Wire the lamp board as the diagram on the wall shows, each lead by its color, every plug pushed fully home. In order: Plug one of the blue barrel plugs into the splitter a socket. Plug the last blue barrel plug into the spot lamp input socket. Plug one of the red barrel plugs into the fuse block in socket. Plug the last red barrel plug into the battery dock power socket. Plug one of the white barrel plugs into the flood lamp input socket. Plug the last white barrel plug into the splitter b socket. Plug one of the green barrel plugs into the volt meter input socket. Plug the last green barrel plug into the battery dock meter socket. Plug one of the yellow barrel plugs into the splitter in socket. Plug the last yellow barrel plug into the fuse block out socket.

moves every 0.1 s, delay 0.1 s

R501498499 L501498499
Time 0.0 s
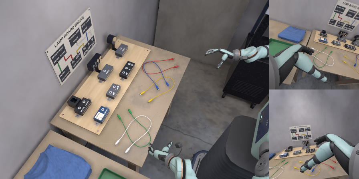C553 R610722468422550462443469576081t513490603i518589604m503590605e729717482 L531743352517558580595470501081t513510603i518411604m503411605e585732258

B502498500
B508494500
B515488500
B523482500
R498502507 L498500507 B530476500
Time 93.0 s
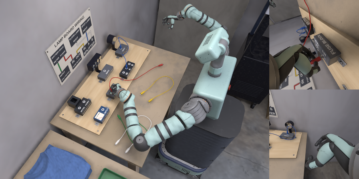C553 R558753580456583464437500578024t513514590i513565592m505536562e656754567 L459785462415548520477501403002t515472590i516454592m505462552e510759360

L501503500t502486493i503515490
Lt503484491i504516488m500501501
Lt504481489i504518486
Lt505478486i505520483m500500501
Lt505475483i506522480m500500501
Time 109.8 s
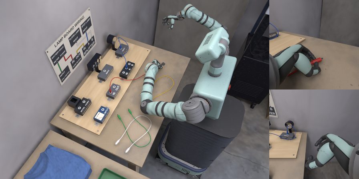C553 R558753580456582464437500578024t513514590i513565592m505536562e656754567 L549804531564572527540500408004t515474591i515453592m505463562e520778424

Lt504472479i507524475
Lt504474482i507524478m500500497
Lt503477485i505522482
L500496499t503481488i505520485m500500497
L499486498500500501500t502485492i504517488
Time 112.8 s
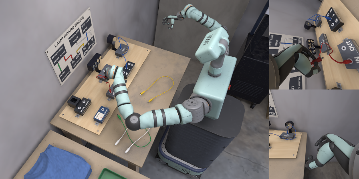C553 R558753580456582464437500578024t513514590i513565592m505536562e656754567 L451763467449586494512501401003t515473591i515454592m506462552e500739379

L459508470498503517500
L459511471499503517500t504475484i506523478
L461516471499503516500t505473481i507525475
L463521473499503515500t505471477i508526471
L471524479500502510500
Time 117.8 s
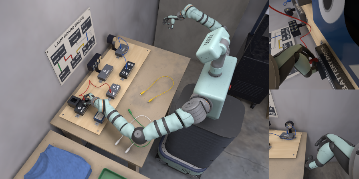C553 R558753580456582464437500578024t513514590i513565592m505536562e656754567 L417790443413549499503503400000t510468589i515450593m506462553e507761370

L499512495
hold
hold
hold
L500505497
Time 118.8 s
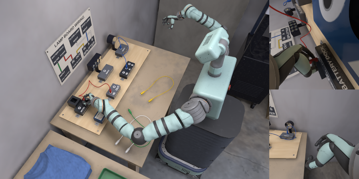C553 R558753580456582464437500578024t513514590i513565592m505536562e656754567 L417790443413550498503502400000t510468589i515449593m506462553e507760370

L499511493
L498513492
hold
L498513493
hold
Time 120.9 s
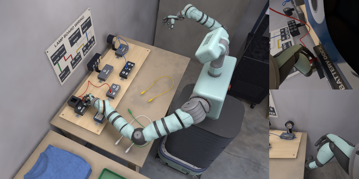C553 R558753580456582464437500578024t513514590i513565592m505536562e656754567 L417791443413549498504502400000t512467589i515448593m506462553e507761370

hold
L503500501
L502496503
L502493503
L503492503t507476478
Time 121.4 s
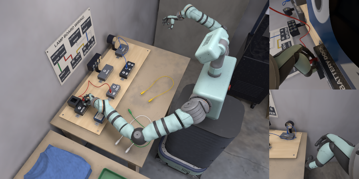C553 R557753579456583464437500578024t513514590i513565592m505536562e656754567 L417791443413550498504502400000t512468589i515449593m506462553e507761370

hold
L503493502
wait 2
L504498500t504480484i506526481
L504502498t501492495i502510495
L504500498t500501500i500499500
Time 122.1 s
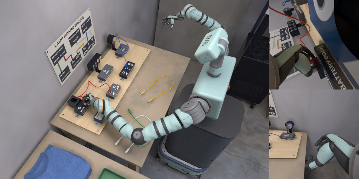C553 R557753579456583464437500578024t513514590i513565592m505536562e657754567 L417790443413549498504501400000t513468590i515449593m506462553e507761370

L503497498t501501500
L502496498t501502500i499498499
Lt501503500i500498499
Lt500507500i499495499m500500501
Lt500511501i499489499m500501505
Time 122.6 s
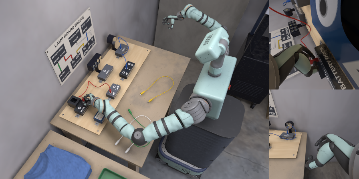C553 R558753580456583464437500578024t513514590i513565592m505536562e656754567 L417790443413549498504502400003t513470590i515446593m506462553e507761369

Lt500511501i499490499m500502506
L504496499t501504500i500498499m500501506
L513488498t501506500i500497500m500500505
L523481496499501499500t500505500
L531478493494505497500i500498500
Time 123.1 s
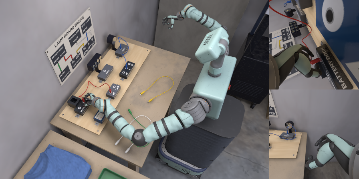C553 R558753580456583464437500578024t513514590i513565592m505536562e656754567 L419789442413549498503502400017t513481590i514438591m506464559e508761367

L533479490490508495500
L528483489488510494500m500500501
L523488489487511493500
L521490489486511492500
L521491489486511492500
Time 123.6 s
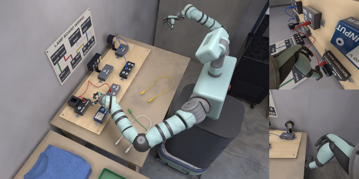C553 R558753579456583464437500578024t513514590i513565592m505536562e656754567 L435779438417556500489484402024t513486590i514435591m505464562e509747356

L521491488486511492500
L522492487486511492500
L521493486486511493500
L520494485486511493500
L520495485486511492500
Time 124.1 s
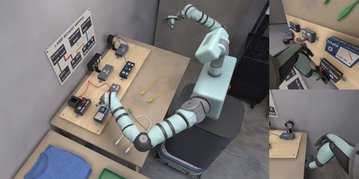C553 R558753579456583464437500578024t513514590i513565592m505536562e656754567 L446776431425567500466462414024t513486590i514435591m505464563e510736352

L520495485487511492500
L520496484487511493500
L520496484486511493500
L520497484486511492500
L520497483486511492500
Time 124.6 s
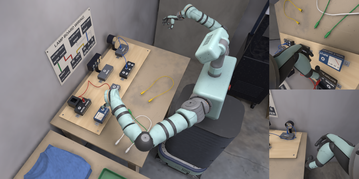C553 R558753579456583464437500578024t513514590i513565592m505536562e656754567 L457774423434575496445448434024t513486590i514435591m505464563e512731351

L520498483486511493500
L519499483486511493500
L519500482486511492500
L519500482486511492500
L518500482486510493500
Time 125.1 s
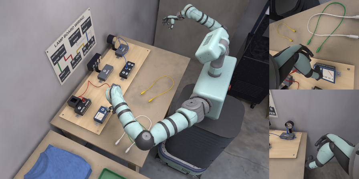C553 R558753580456583464437500578024t513514590i513565592m505536562e656754567 L467774415442581490428443459024t513486590i514435591m505464563e512727351

L518501482486510493500
L518502482486511493500
L518502481486511493500
L518503481486511493500
L517504481486510492500
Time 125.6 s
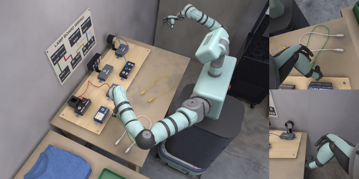C553 R558753580456583464437500578024t513514590i513565592m505536562e656754567 L478776403450584478415447493024t513486590i514435591m505464563e513724350

L516504481486510493500
L516505481486511493500
L516505481486511493500
L516506480486510493500
Re500500500 L515507480486510493500e499495503
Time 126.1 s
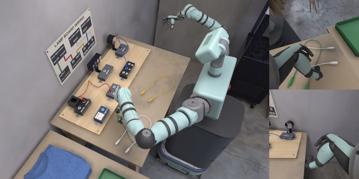C553 R558753580456583464437500578024t513514590i513565592m505536562e656754567 L486779394454583467411459521024t513486590i514435591m505464563e513722351

L514508481486510493500e499492506
L514510481486510493500e498492506
L513511480487511493500e497494508
L511512480487511493500e496497508
L509513481487510494500e494500511
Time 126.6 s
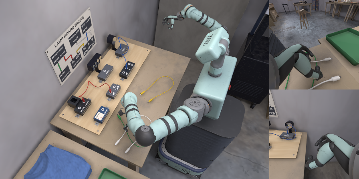C553 R558753580456583464437500578024t513514590i513565592m505536562e656754567 L493784383457578455414480547024t513486590i514435591m505464563e512719353

L506516481489508494500e494502510
L504517483492506495500e495504506
L501517487495504498500e496507505
L499513491498502499500
L500506495
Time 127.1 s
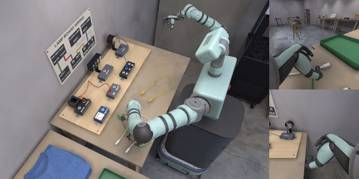C553 R558753580456583464437500578024t513514590i513565592m505536562e656754567 L496793372457572446422500562024t513486590i514435591m505464563e510720356

L501500498500500500500
hold
hold
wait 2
L500500500
hold
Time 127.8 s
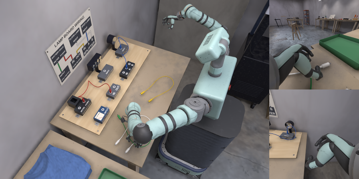C553 R558753580456583464437500578024t513514590i513565592m505536562e656754567 L496795371457572446422500563024t513486590i514435591m505464563e509721356

hold
hold
L493503492t501496500i500504500
L486509485i500505500
L487513485i500505500
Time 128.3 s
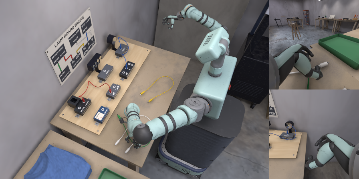C553 R558753580456582464437500578024t513514590i513565592m505536562e656754567 L495796370457572446422500563023t513485590i514436591m505464563e510722356

L491515490t500498500i500505500
L495513495t500498500i501505500
L499508498t500497500i500505500
L501503500t501497500i501505500
L501500500500499500500t501497500i501505500
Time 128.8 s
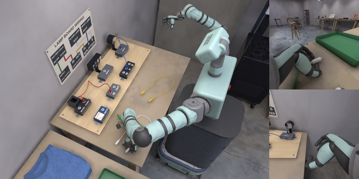C553 R558753579456583464437500578024t513514590i513565592m505536562e656754567 L490803366457572446422501562014t514480590i514444591m506464562e510727355

L501500499t501497500i501505500
Lt500496500i500505500
Lt500496500i500505500
Lt499501500i500505500
Li501505500
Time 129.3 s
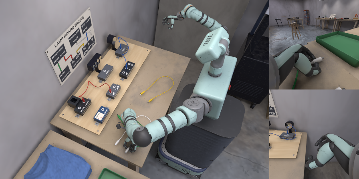C553 R558753580456583464437500578024t513514590i513565592m505536562e656754567 L490804366458572445421501562005t515476591i515452592m506464562e509728355

Lt501488494i502510493m500500499
Lt503475486i504518484m500500497
Lt505468478i505522476
Lt505471479i504522478m500500497
Lt505473482i505522481m500500497
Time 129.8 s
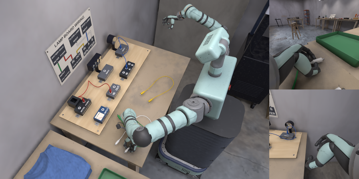C553 R558753580456583464437500578024t513514590i513565592m505536562e656754567 L490804366458572445421501562003t514474591i516454592m506463560e509728355

L501497499t505472479i506524477
L501486500501500501500t506470476i507526473m500500497
L501474501502499503500t505473479i507524476
L501467503505495507500t504477483i506522480m500500498
L501465505509492510500t503480487i505519484m500500498
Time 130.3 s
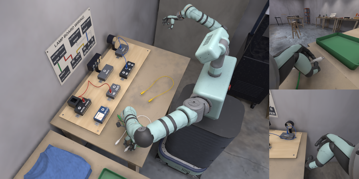C553 R558753579456583464437500578024t513514590i513565592m505536562e656754567 L490796367456572447421496561002t515473591i515454592m506463556e511724353

L501467506510491511500t502479486i505520483m500500498
L500470506510490512500t503476483i506522480m500500498
L500472506511490512500t504474481i507524477m500499498
L500472507511490511500t504472478i507525474
L500471508511490511500
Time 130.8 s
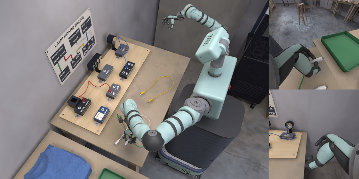C553 R558753579456583464437500578024t513514590i513565592m505536562e656754567 L490780371449572453415468542002t515473591i515454592m506463553e520714345

L501471508511490511500t504474481i507524477
L501471508511490510500t504477484i506522480
L501472509512490510500t503479486i505520483
L501472510512490510500t502483490i504517487
L500471510512490509500t502485492i504515489
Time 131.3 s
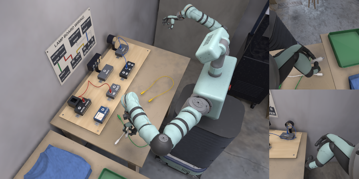C553 R558753579456583464437500578024t513514590i513565592m505536562e656754567 L490764376443571459418444516002t515473591i515454592m506462552e528710339

L500471510513490509500
L501471510513490509500
L501471510513490509500
L501471510513490508500
L501471510514490508500
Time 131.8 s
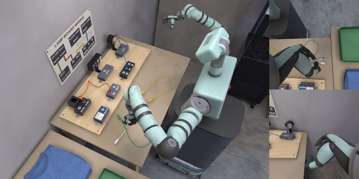C553 R558753579456583464437500578024t513514590i513565592m505536562e656754567 L490749382439571465429431486003t515473591i516454592m506462552e533708335

L500471510514491508500
L501470511514491507500
L501470511515491507500t502483491i504516488
L501470510515491507500t503480488i505518485
L501470510515492507500t503477485i505520482
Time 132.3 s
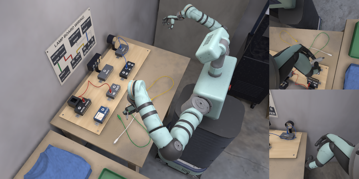C553 R558753579456583464437500578024t513514590i513565592m505536562e656754567 L489735388435571472442430458003t515473591i516454592m506462552e537707333

L501469511516492506500t504475483i506522479
L501469511516493506500t504472480i507524476
L501469510516493506500t505470477i508526473
L501468509517493506500i508526472
L501467509517494505500
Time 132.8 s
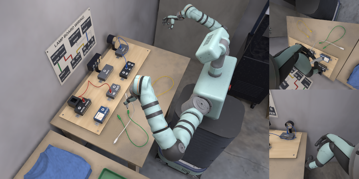C553 R558753579456583464437500578024t513514590i513565592m505536562e656754567 L489717395430570484460443428002t515473591i515454592m506462552e539706332

L501468509517495505500
L501468509518495505500
L501467509518495505500
L501466507518496504500
L502465507518497504500
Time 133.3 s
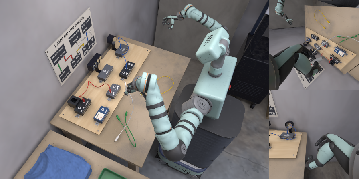C553 R558753579456583464437500578024t513514590i513565592m505536562e656754567 L489699401425566499472467410002t515472591i515453592m506462552e540705332

L502465506518497504500
L501465505518498504500
L501466504516499504500
L501468502512500503500
L501472501507500502500
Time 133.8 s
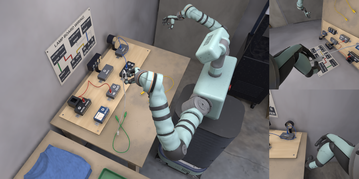C553 R558753579456583464437500578024t513514590i513565592m505536562e656754567 L489681405421559516477496403002t515472591i515453592m506462552e540704332

L501479501503500501500
L501488500
hold
hold
hold
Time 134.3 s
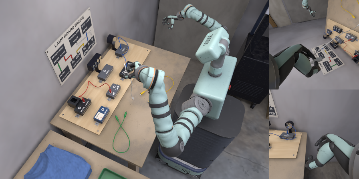C553 R558753580456583464437500578024t513514590i513565592m505536562e656754567 L489673405420558519477500403002t515472591i515453592m506462552e537702335

L501499499501500500500
hold
hold
hold
hold
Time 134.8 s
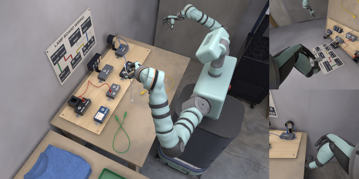C553 R558753579456583464437500578024t513514590i513565592m505536562e656754567 L489673405420557519477500403002t515472591i515453592m506462552e537702335

hold
hold
hold
hold
hold
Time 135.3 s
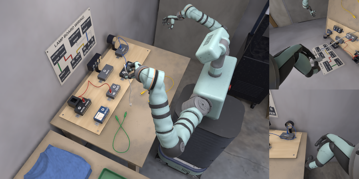C553 R558753579456583464437500578024t513514590i513565592m505536562e656754567 L489673405420557519477500403002t515472591i515453592m506462552e537702335

hold
hold
hold
hold
hold
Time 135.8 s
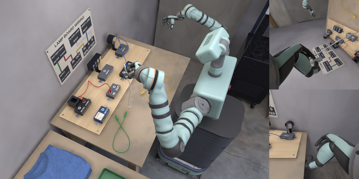C553 R558753579456583464437500578024t513514590i513565592m505536562e656754567 L489673405420557519477500403002t515472591i515453592m506462552e537702335

hold
hold
hold
hold
hold
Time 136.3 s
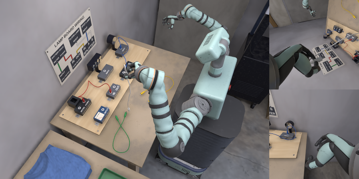C553 R558753579456583464437500578024t513514590i513565592m505536562e656754567 L489673405420557519477500403002t515472591i515453592m506462552e537702335

Li508526470
hold
hold
hold
hold
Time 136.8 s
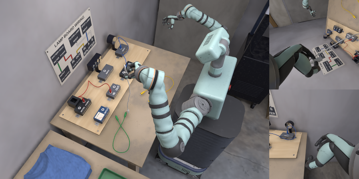C553 R558753579456583464437500578024t513514590i513565592m505536562e656754567 L489673405420557519477500403002t515472591i515453592m506462552e537702335

Lt504472478
hold
hold
hold
hold
